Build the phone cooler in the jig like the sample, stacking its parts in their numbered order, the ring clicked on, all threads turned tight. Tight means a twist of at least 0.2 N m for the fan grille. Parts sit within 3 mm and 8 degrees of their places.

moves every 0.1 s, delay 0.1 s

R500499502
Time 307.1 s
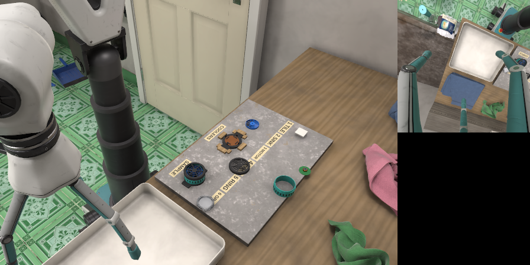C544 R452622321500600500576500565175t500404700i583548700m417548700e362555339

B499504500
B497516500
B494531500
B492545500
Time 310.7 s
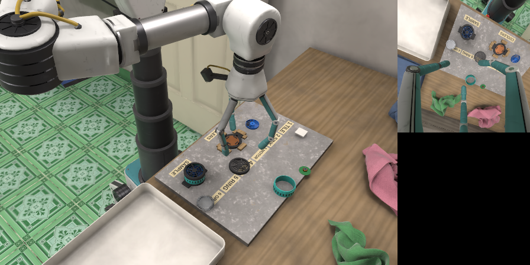C544 R524648397500600500572500570080t500455700i541524700m459524700e436568366

R548526548t500510498i487492498m513492498
R548526548500498499500t500503500i499499500m501499500
R548526548t500506499i493496499m507496499
R548525548500498499500t500498501i503502501m497502501
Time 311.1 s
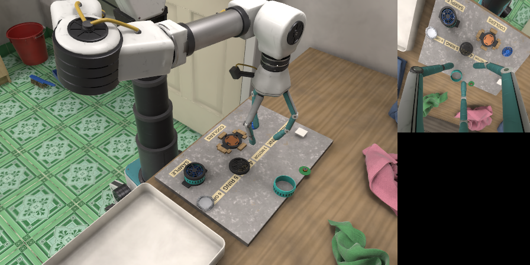C544 R540656412499600500570500571060t500464699i531518699m469518699e456573372

R548525548
R548525548499498499500
R548525548499498499500m499501500
R548526548e548514544
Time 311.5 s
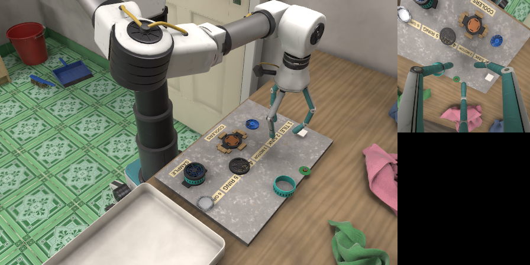C544 R558666428499600500568501573062t500462700i532519700m468519700e478582386

R547526548500498499500
R546528546
R539531540500498499500
R531532532
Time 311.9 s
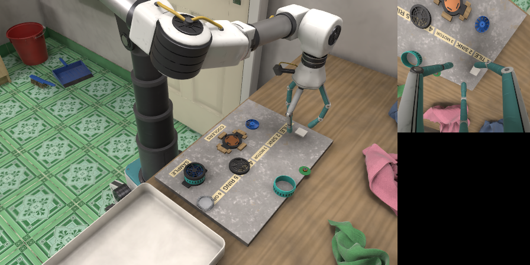C544 R573675443499600500567500574062t500462700i533519700m468519700e493586402

R519530520500498499500
R510525511
R504516504
hold
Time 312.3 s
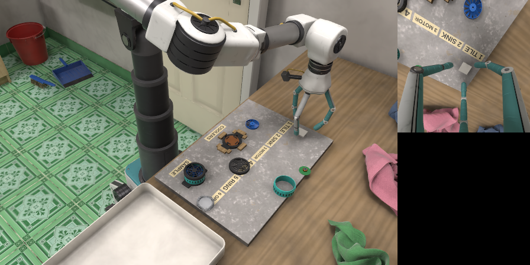C544 R578684447499600500566500575062t500462700i533519700m468519700e497590409

R500502501
hold
hold
hold
hold
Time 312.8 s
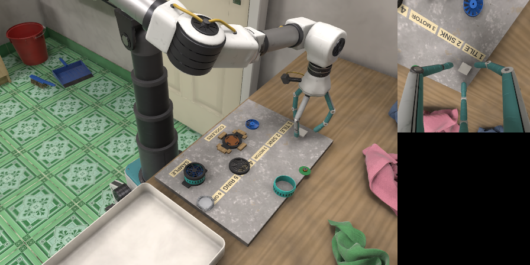C544 R579685447500600500566500575062t500462700i533519700m468519700e497591410

R499499502
R499498502
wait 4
R499503501
R499508501
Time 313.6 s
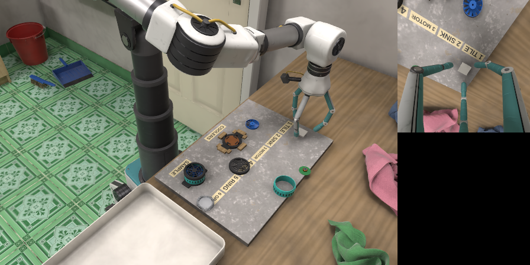C544 R578685448500600500566500575062t500462700i533519700m468519700e497591410

R499512501
R500513502
R500511502
R500509502
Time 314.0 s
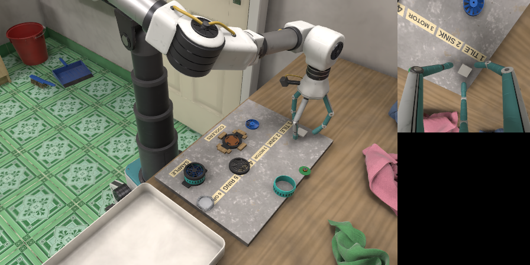C544 R578689448500600500566500575062t500462700i533519700m468519700e497594411

hold
hold
hold
hold
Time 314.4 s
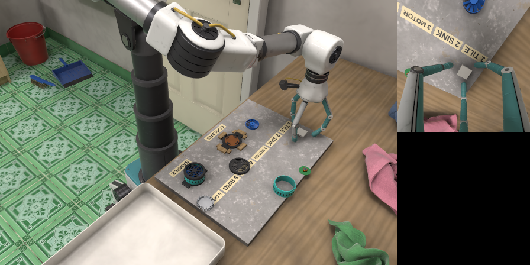C544 R578690448500600500566500575062t500462700i533519700m468519700e497594412

Ri495497500m505497500
Ri497498501m503498501
Ri497498501m503498501
Ri497498501m503498501
Rm503498501
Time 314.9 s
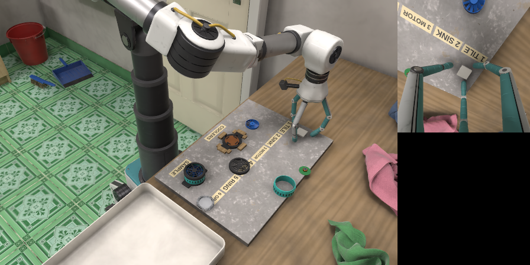C544 R578690448500600500566500575057t500462700i529517701m471517701e497594412

Ri497499501
Ri496498501m503498501
Ri495498500m504498501
Ri495497500
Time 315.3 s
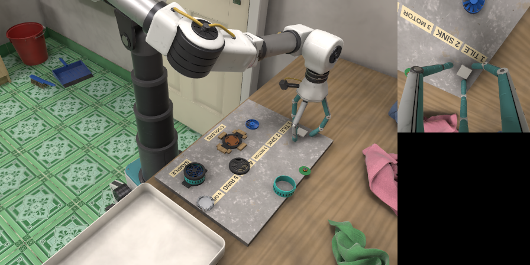C544 R578690448500600500566500575052t500462700i526515702m474515702e497594412

Ri496498499
hold
hold
hold
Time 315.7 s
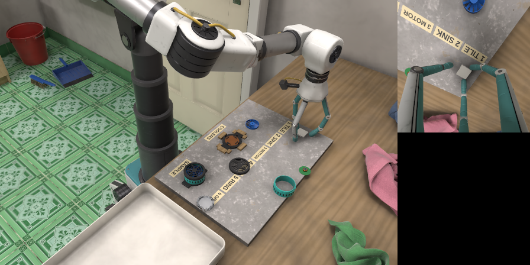C544 R578690448501600500566500575048t500462700i521512701m475515702e497594411

R499499501
R499498500
hold
R499498499m501499500
Rm501499500
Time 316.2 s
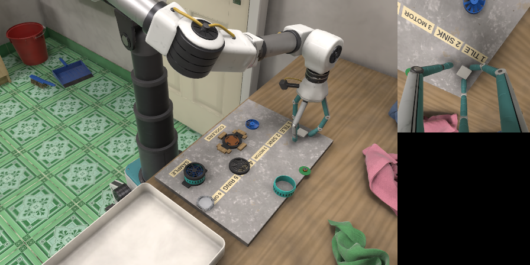C544 R578690448500600500566500575046t500462700i521512701m477514702e497594411

hold
R499499501500499500500
hold
hold
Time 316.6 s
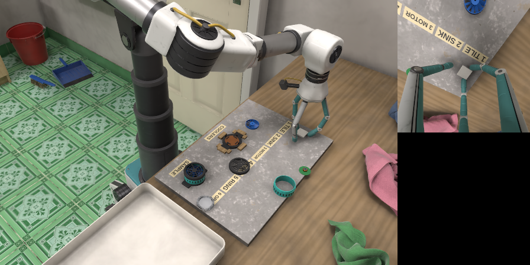C544 R578690447500600500565500576046t500462700i521512701m477513702e496594411

hold
R500499501i495497500m507496499
hold
Ri495497500m507496498
Ri493497499m508497498
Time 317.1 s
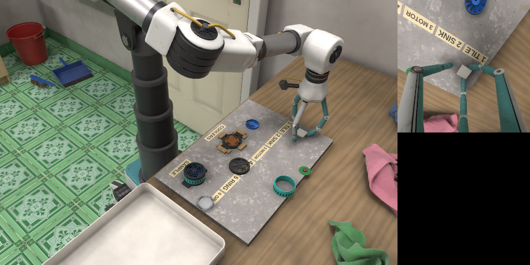C544 R578690447500600500565500576042t500462700i520510701m480510702e496594411

hold
Rm507499499
Ri493499499
hold
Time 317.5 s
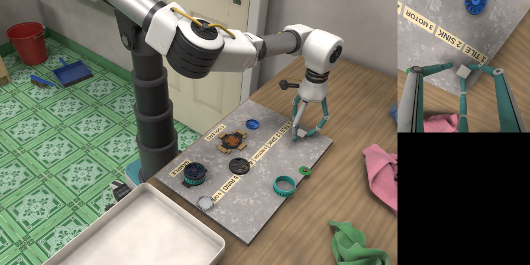C544 R578690447500600500565500576041t500462700i520509702m480510702e496594411

Ri493500498
hold
hold
R500493501
R499484501e501490495
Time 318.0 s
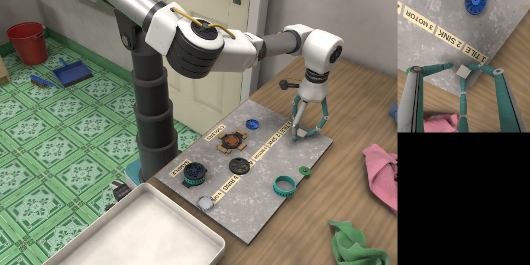C544 R578690447500600500565500576041t500462700i519509701m480510702e496594411

R494472500e499484487
R486465500
R469467497
R452474494
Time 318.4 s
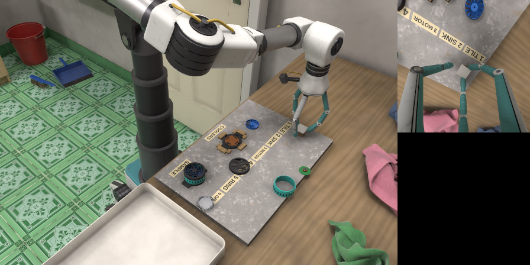C544 R577683447500600500565500576041t500462700i519510701m480510702e496590407

R439484492
R433491491
R431496491e456500460
R430498492e454500463
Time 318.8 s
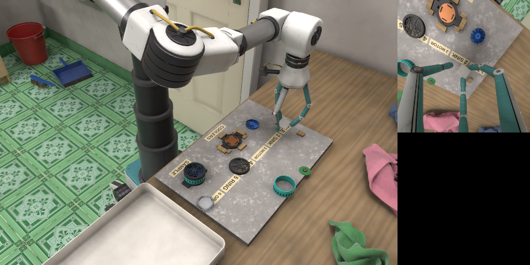C544 R557676445501600500565499576041t500462700i519510701m480510702e480589390

R430500492e453500466
R431503493
R440511494
R452518496
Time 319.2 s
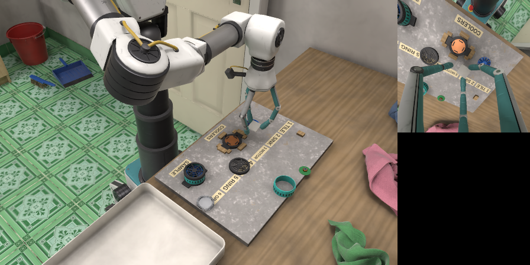C544 R537677442501600500565499576041t500462700i519510701m480510702e469589382

R470522498
R485521500
R495515501
hold
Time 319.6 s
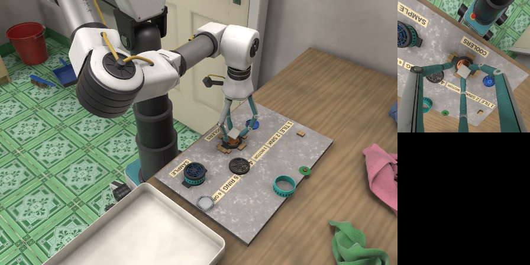C544 R524683441500600500565499576041t500462700i519510701m480510702e459593379

hold
R500500501
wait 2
R499502501
R499504500
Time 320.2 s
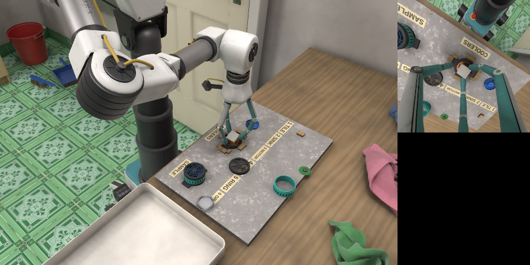C544 R524685441500600500565500576041t500462700i519510701m480510702e459594379

R499506500499499500500
R500507501
R500507501500498500500
R500505502
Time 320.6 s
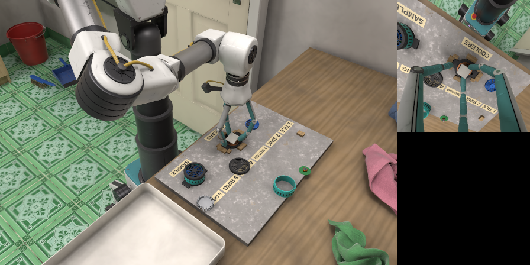C544 R524687440500600500564500576041t500462700i519510701m480510702e459595380

R500503501
hold
hold
hold
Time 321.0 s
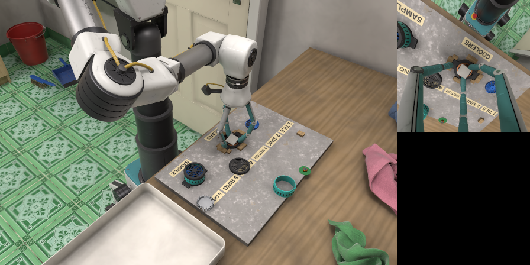C544 R524688440500600500564500577041t500462700i519510701m480510702e459595380

hold
hold
R501500501
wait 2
Ri495499499m505499499
Ri498500500m502500500
Ri500501500m499500500
